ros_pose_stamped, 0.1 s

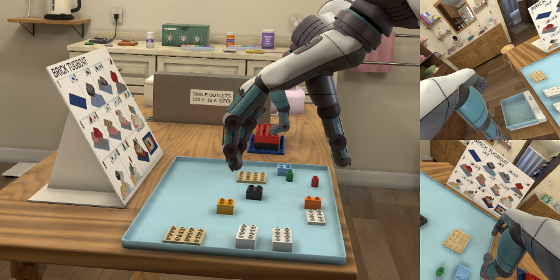R 748 -122 92, 0 0 -100, 99 14 0, 31, tips 24 23 136, 24 94 137, 9 54 92. L 582 542 215, 0 0 -100, -94 -33 0, 119, tips 22 14 152, 30 -130 154, 6 -130 154. Base. Camera 458 1436 438, 24 -94 -23, -97 -26 4
right_pose: {position: {x: 0.7478, y: -0.1220, z: 0.0919}, orientation: {x: -0.654, y: -0.756, z: -0.002, w: 0.000}}
right_gripper: {position: 0.0309}
right_thumb: {thumb_x: 0.0240, thumb_y: 0.0225, thumb_z: 0.1356}
right_index: {index_x: 0.0241, index_y: 0.0938, index_z: 0.1371}
right_middle: {middle_x: 0.0087, middle_y: 0.0539, middle_z: 0.0924}
left_pose: {position: {x: 0.5818, y: 0.5425, z: 0.2153}, orientation: {x: 0.815, y: -0.579, z: -0.001, w: 0.002}}
left_gripper: {position: 0.1190}
left_thumb: {thumb_x: 0.0215, thumb_y: 0.0136, thumb_z: 0.1519}
left_index: {index_x: 0.0299, index_y: -0.1296, index_z: 0.1536}
left_middle: {middle_x: 0.0058, middle_y: -0.1301, middle_z: 0.1545}
base: {forward: 0.0000, left: 0.0000, turn_left: 0.000}

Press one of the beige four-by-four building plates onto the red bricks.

right_pose: {position: {x: 0.7430, y: -0.0744, z: 0.0788}, orientation: {x: -0.652, y: -0.758, z: -0.003, w: 0.000}}
right_gripper: {position: 0.0312}
right_thumb: {thumb_x: 0.0240, thumb_y: 0.0225, thumb_z: 0.1355}
right_index: {index_x: 0.0242, index_y: 0.0936, index_z: 0.1364}
right_middle: {middle_x: 0.0087, middle_y: 0.0543, middle_z: 0.0916}
left_pose: {position: {x: 0.5818, y: 0.5426, z: 0.2152}, orientation: {x: 0.815, y: -0.579, z: 0.000, w: 0.002}}
base: {forward: -0.0001, left: 0.0001, turn_left: 0.000}
